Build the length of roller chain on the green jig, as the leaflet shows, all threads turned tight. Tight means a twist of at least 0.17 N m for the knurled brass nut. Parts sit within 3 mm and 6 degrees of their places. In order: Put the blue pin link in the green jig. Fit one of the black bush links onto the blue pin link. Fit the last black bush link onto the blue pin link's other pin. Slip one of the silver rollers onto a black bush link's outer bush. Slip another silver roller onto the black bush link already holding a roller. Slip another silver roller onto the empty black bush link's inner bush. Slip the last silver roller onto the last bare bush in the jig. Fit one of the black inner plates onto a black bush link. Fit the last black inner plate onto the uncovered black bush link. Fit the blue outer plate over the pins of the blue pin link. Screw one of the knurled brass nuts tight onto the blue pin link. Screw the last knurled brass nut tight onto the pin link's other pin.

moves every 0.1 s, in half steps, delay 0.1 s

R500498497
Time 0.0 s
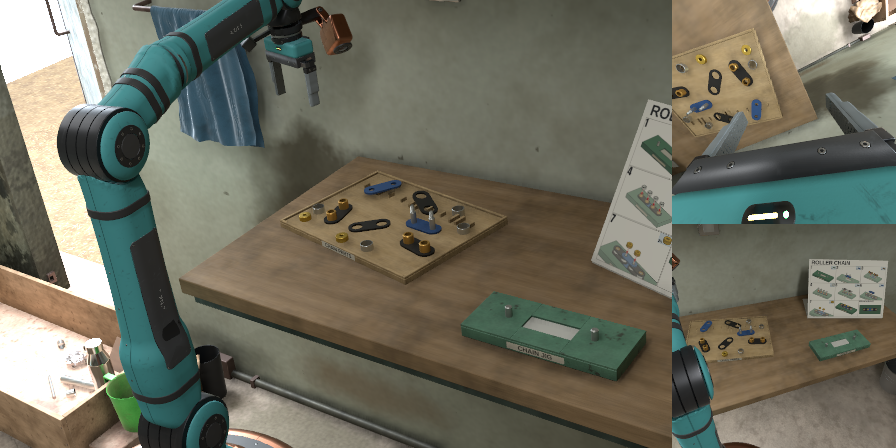C527 R452678737500600500438500578110

E510504
E535515
E569529
E601543
E620551
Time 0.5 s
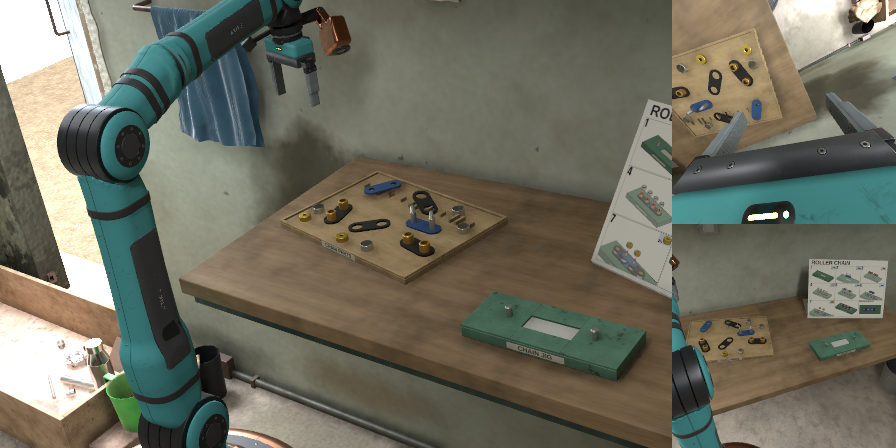C527 R452678737500600500438500578110

E620551
E600542
E566527
hold
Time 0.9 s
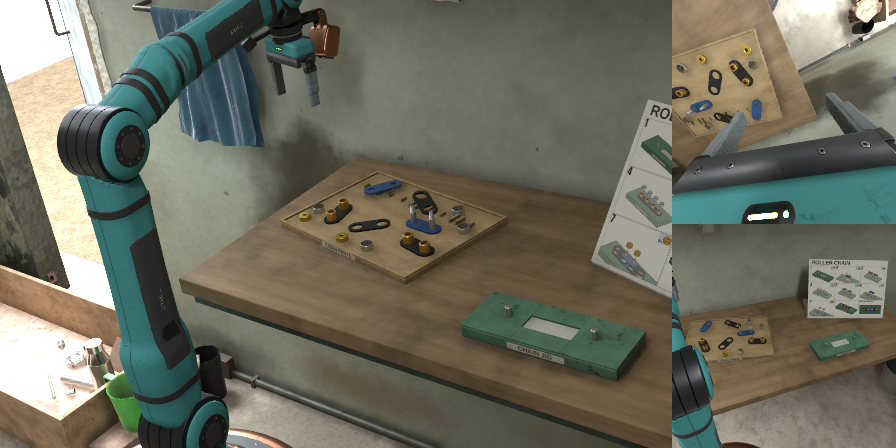C527 R452678737500600500438500578110

hold
hold
hold
hold
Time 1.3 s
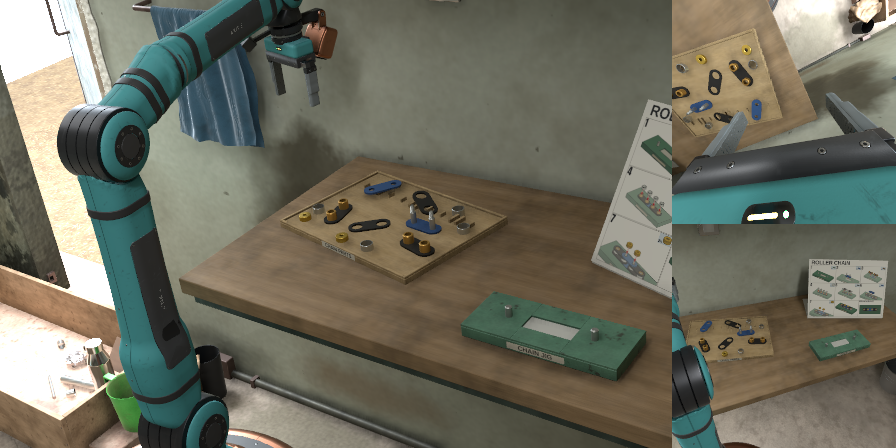C527 R452678737500600500438500578110

hold
R509500489501504498460
R521506476504508495460
R546514455506514492460
R565524434510520487460
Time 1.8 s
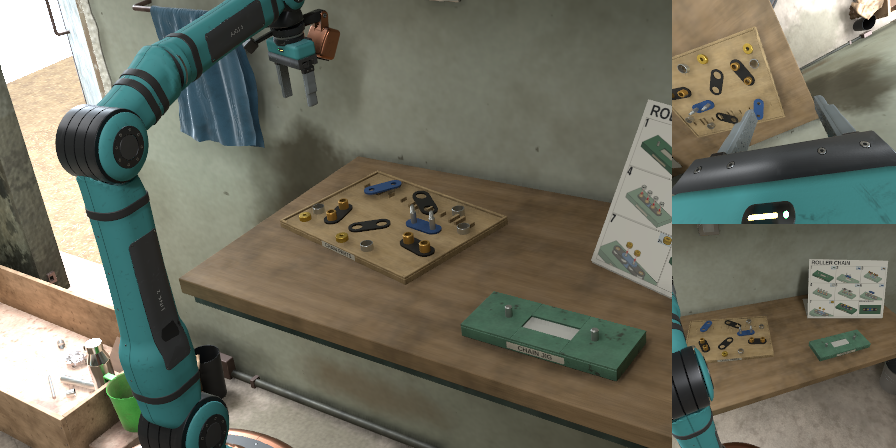C527 R454678735501600501440500580070

R581532420511524485462
R588540415510526482500
R589544412510528480500
R589550415509528480500
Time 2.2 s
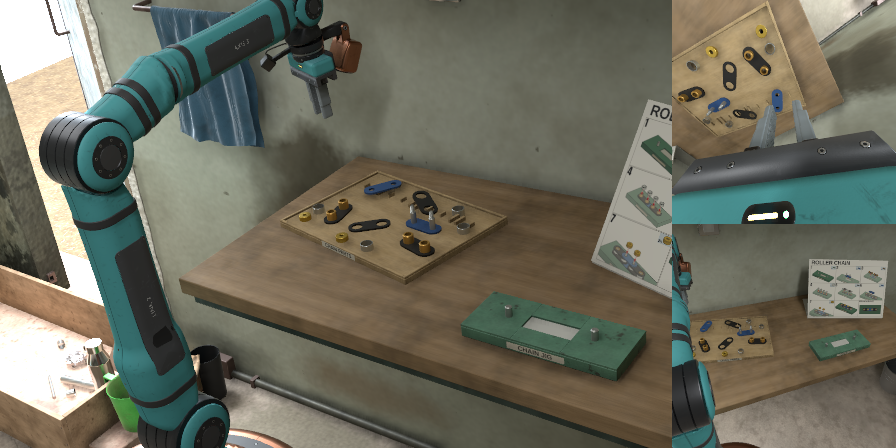C527 R465683724508600505449499586024

R588554416509528480500
R586560417507528481500
R586564417506526481500
R583568418505526481500
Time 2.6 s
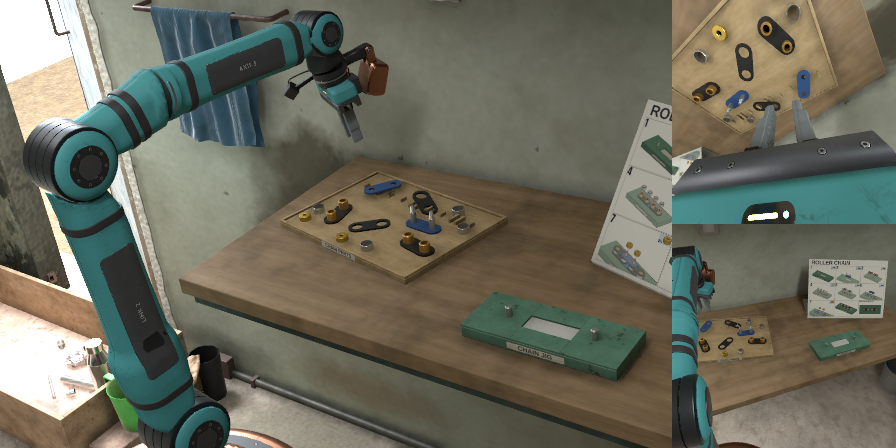C527 R480692711519598508464499593024

R582572421505526480500
R580574424504526480500
R578574425501524482500
R571572432502522482500
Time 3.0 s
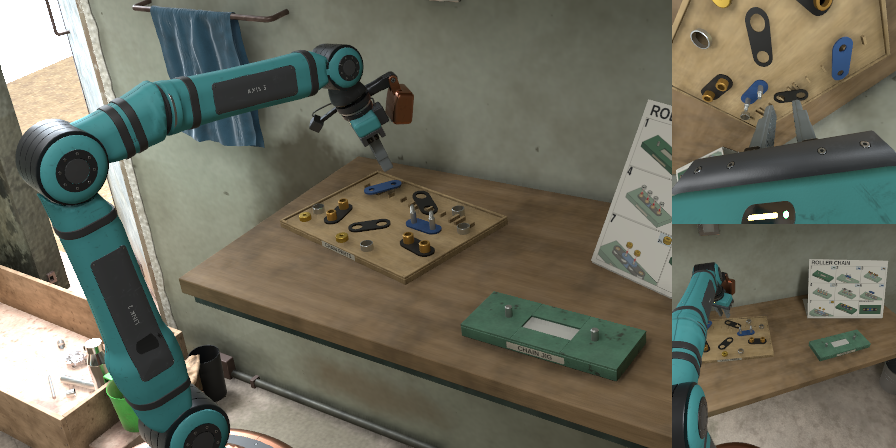C527 R495706697531595507480499598024

R557560446501518486500
R541544460500512490500
R523524477
R509510489500502496500
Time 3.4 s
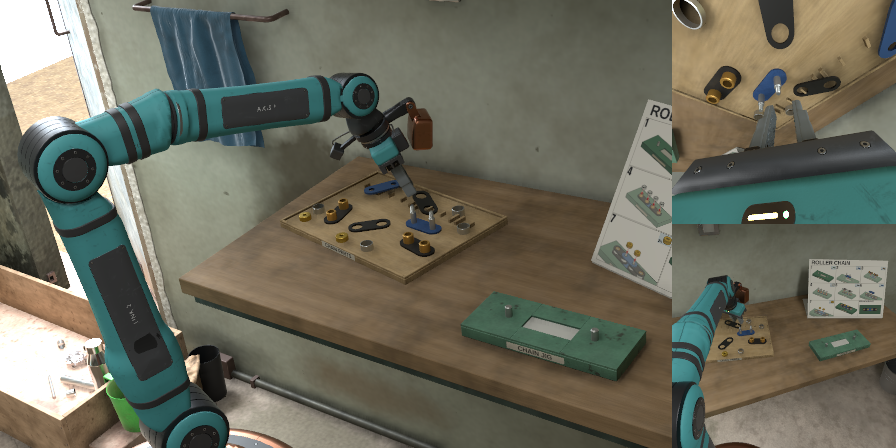C527 R505715688539592505489500599024

hold
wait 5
R498496500
hold
R496496498
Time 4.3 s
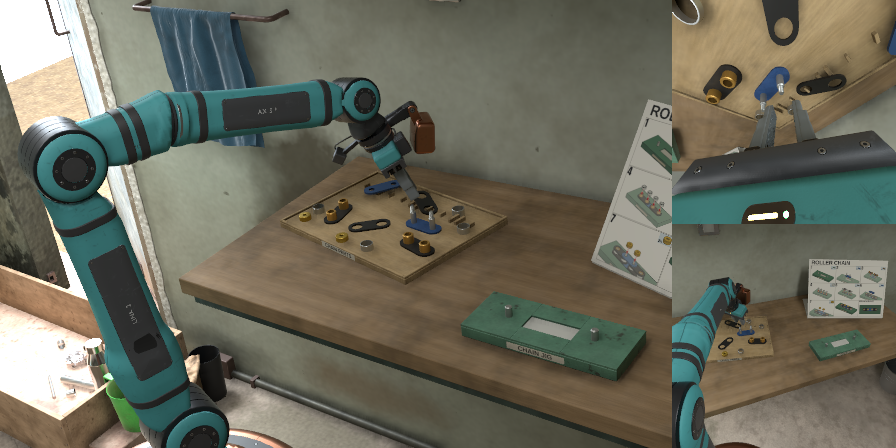C527 R505716687540592505490499599024

hold
hold
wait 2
R500506500
R498514500
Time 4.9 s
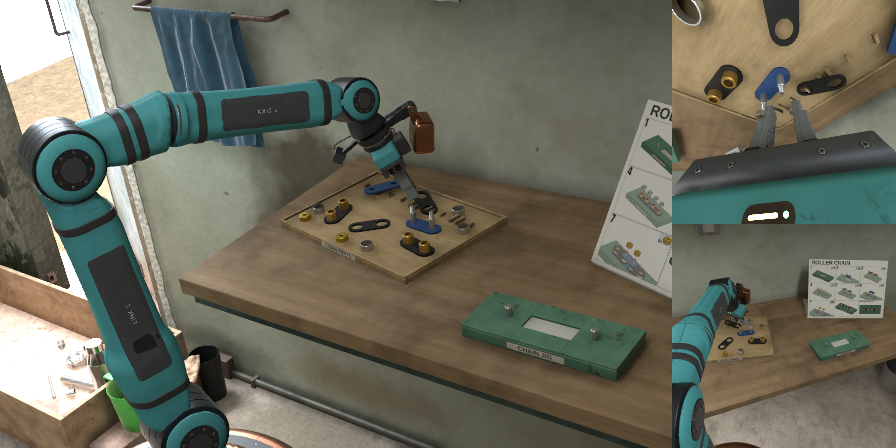C527 R505716687540592505490499599024

R498528500
R498536500
R498542500
R498544500
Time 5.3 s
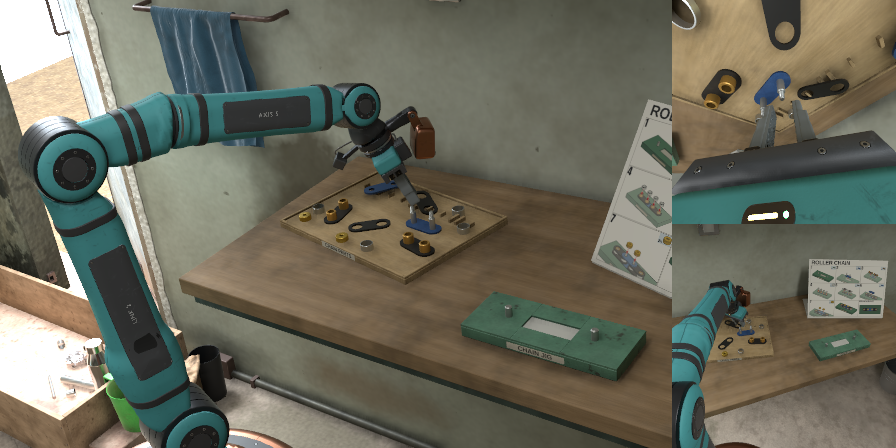C527 R505720687540592505490500599024

R498542500
R498538500
R498528500
R498518500
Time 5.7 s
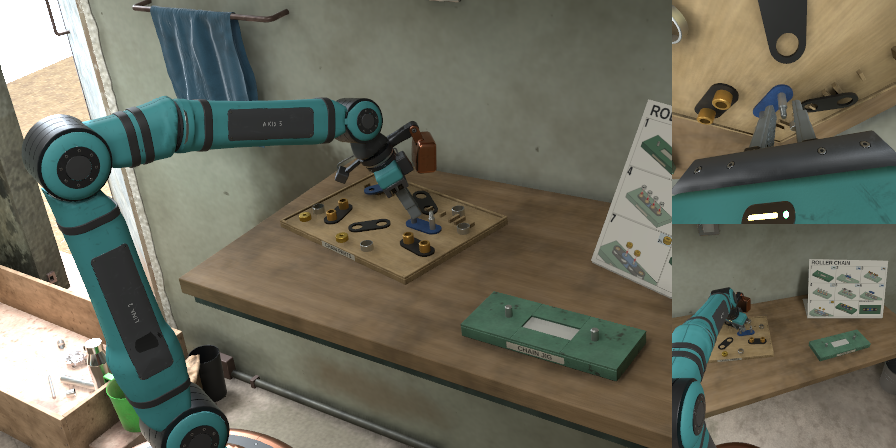C527 R505727687540592505490500599024

hold
hold
hold
R498498498500500500476
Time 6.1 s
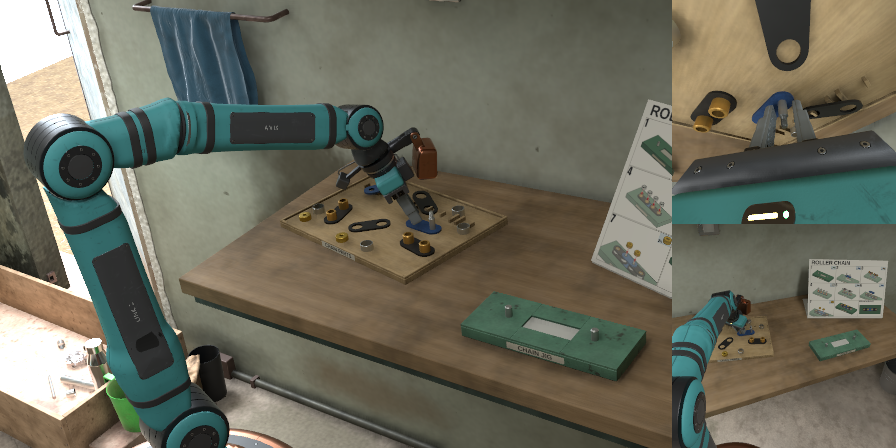C527 R505730687540592505490499599024

hold
hold
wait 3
R498488500
R498478498
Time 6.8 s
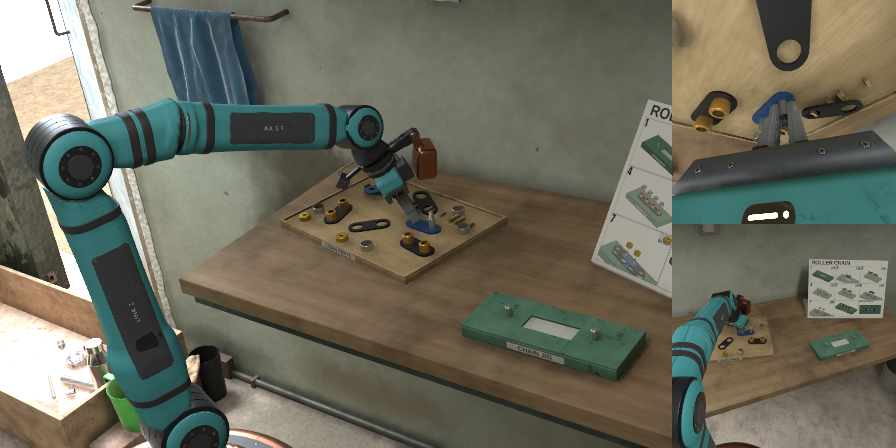C527 R505730687540592505490500599011

R501460494
R504446484
R514442463
R525446436498498500500
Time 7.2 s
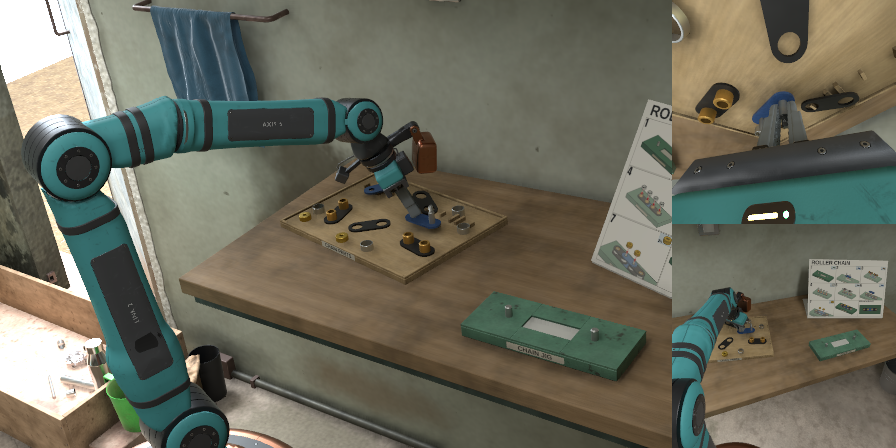C527 R505725686540592505490499599011

R538456409498496500500
R544464392
R548470381500494498500
R549476377
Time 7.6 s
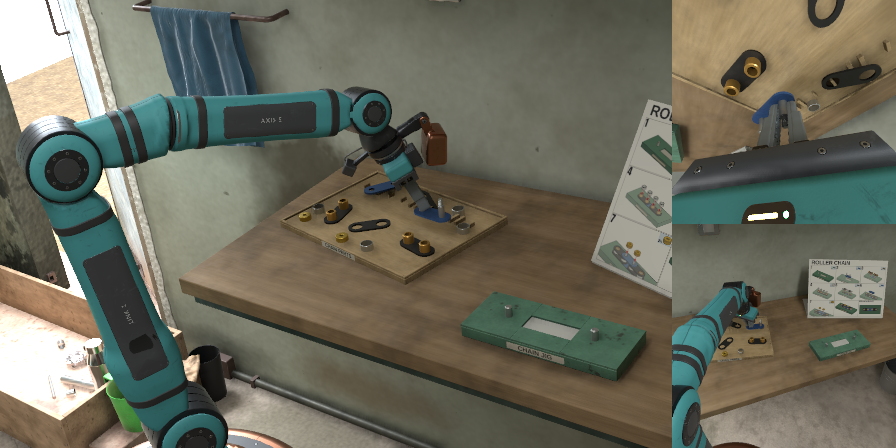C527 R511717674539592505488500599011

R550480375498494498500
R550482376498494500500
R550484376
R550488374498496500500
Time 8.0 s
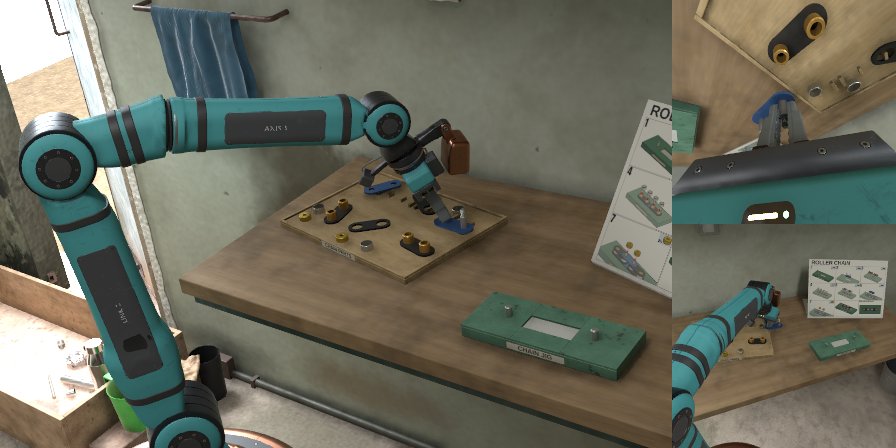C527 R519714654539592507485499599011

R551492375498496498500
R550494375498494498500
R549496375500494498500
R550500375500494500500
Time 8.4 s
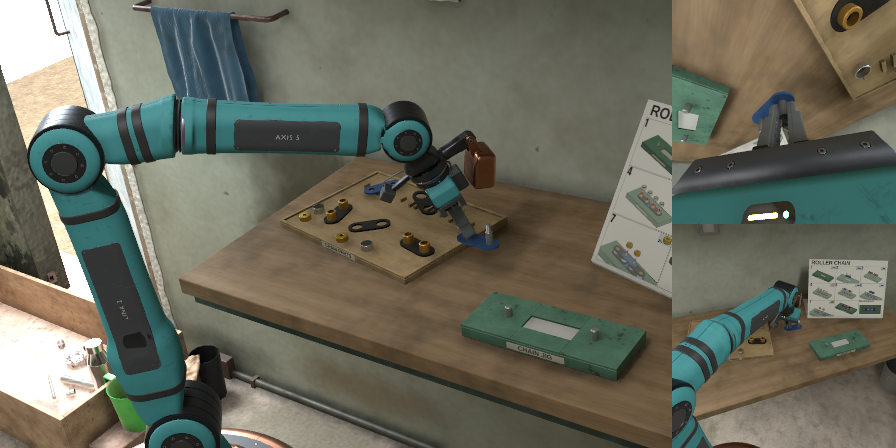C527 R528713634539592508482500598011

R551504376
R550506376498494500500
R549510377
R548512377498494500500
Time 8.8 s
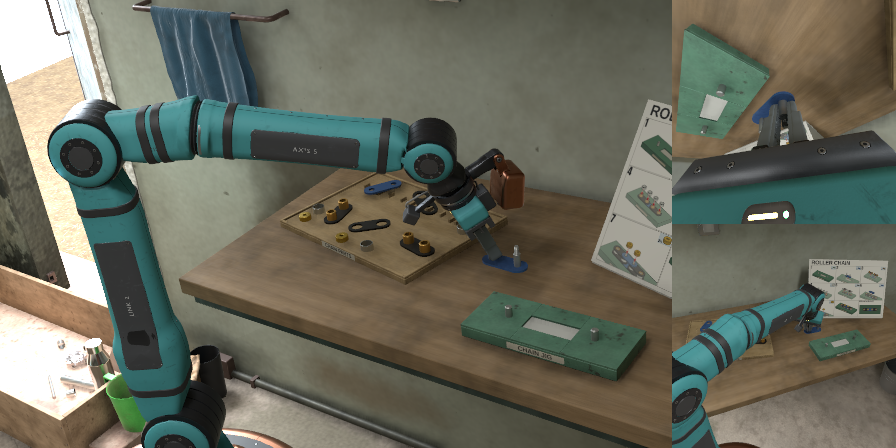C527 R536714613539592509478499598011

R546516381
R545522389498496500500
R534530412499496498500
R524538436
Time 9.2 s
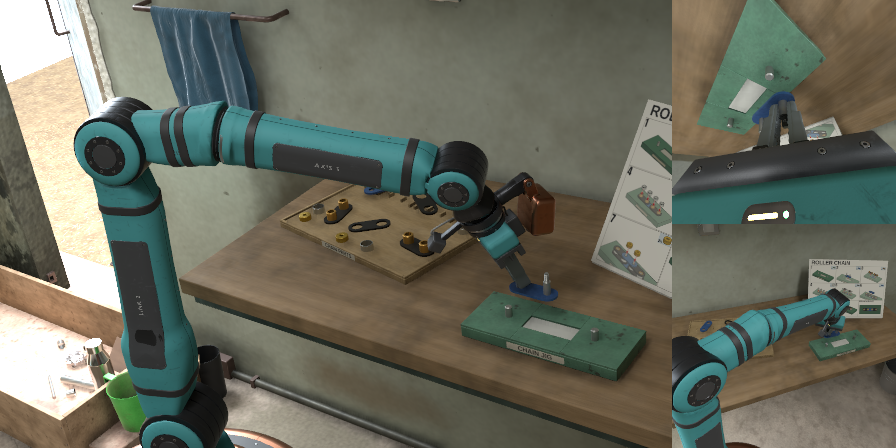C527 R544717593538592510476499597011

R511536464
R504528485500500500500
R499516496
hold
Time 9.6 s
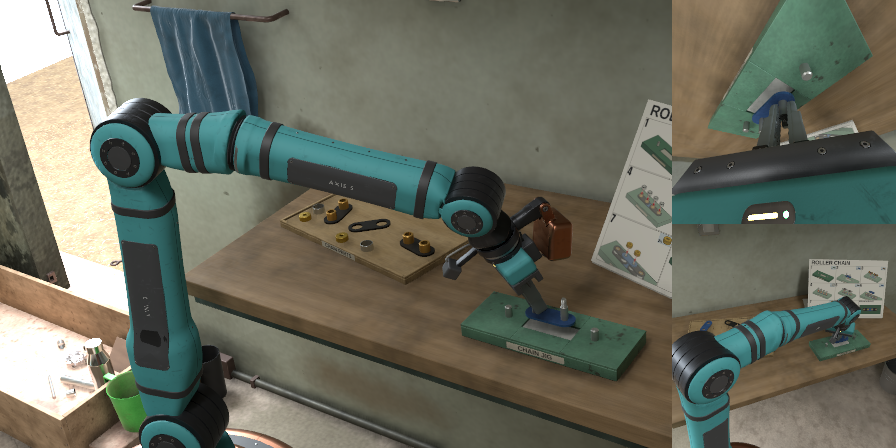C527 R548723585539592510474500597011

hold
hold
R496498499
R497500497
R495504495
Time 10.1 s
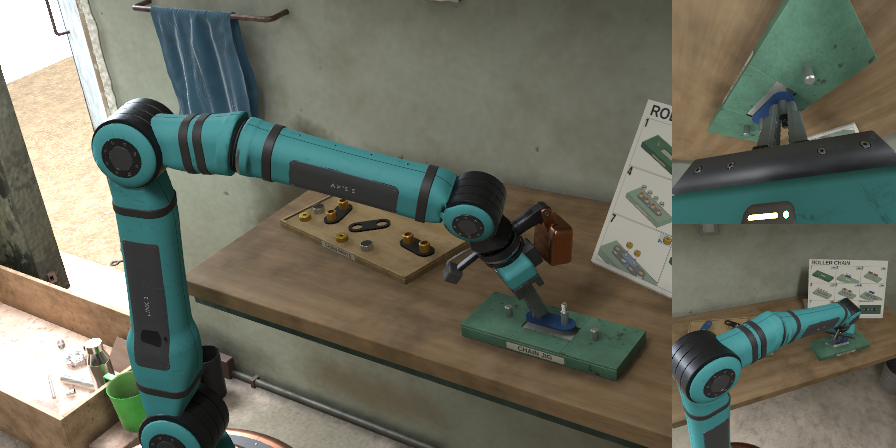C527 R548724585539592511474500597011

R495506495
R497508495
R497508497
R498508499
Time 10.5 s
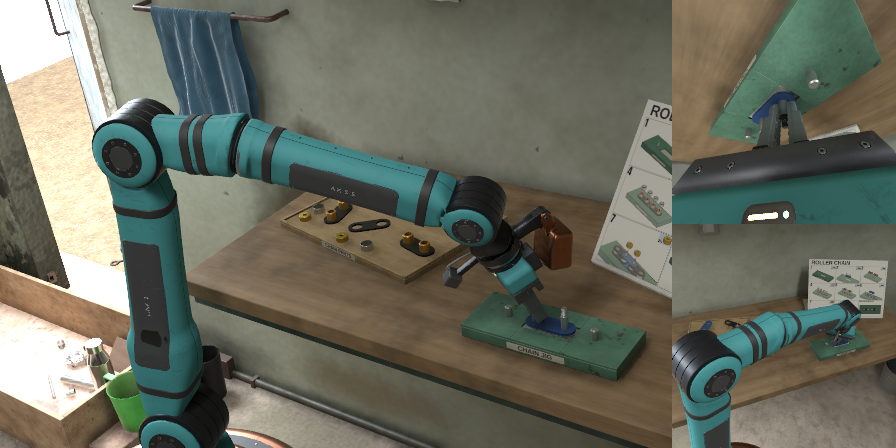C527 R548726584539592511474500597011

R498506501
hold
hold
hold
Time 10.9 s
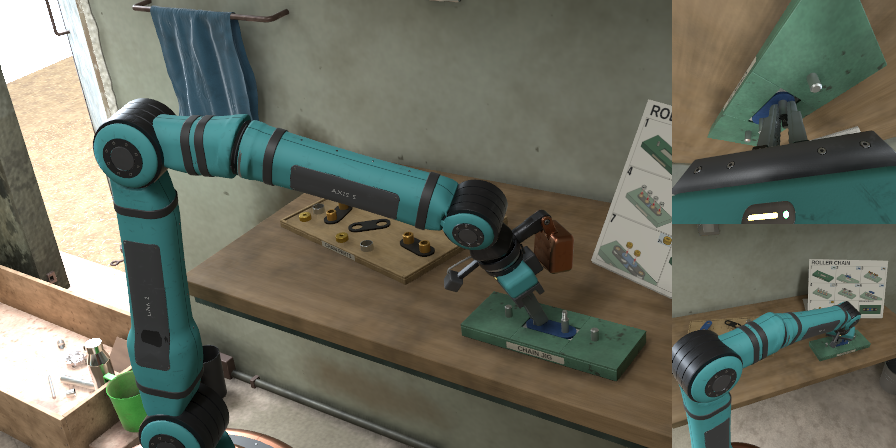C527 R548727584539592510474500597011

hold
R498498499500500500511
hold
hold
hold
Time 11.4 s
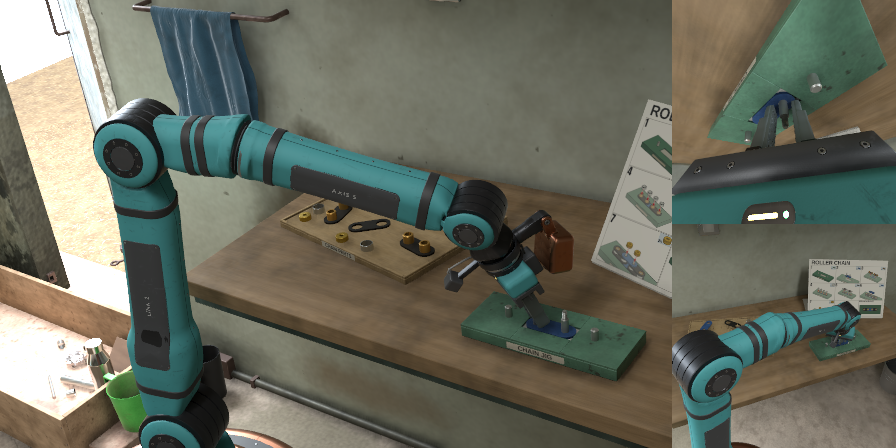C527 R548727584539592510474500597022

R496496501
R496488501
R496476501
R498456499
R497440503
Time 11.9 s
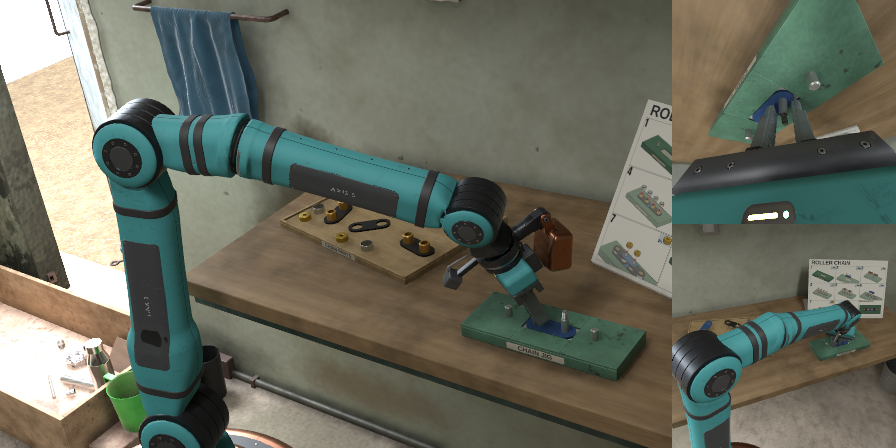C527 R548725584539592510474500597022

R490434514
R479436532500504500511
R465448561500506500500
R451462586500508500500
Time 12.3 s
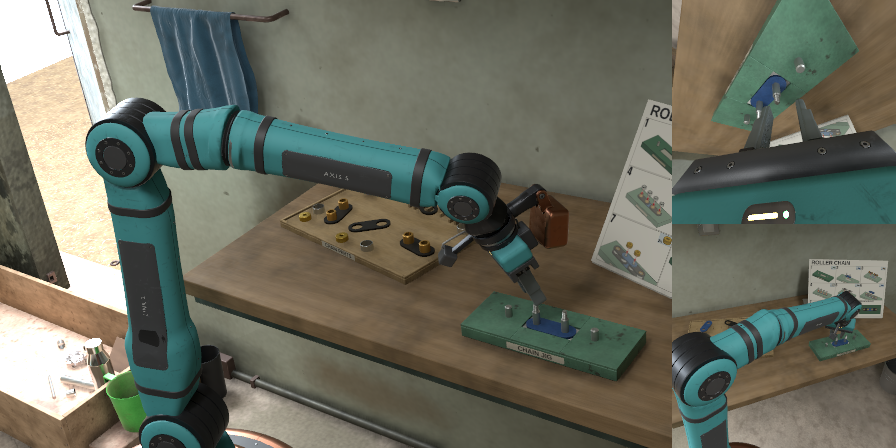C527 R546716587539592510475500597033

R439476606500510500500
R433484616500512500500
R431492618500512500500
R431496621500512500500
